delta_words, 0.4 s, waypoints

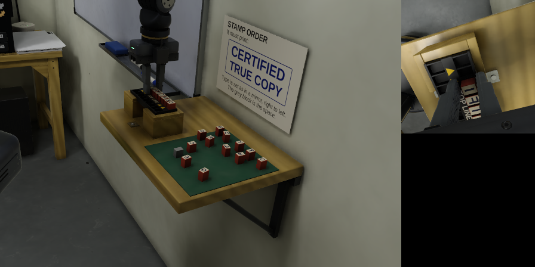R -84 398 979, 0 100 -1, 85 0 53, 23. Base. Camera 1304, 4 47 88, 100 -9 0

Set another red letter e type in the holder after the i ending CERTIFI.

R right 1 up 7 away 1 open 8 B500500501
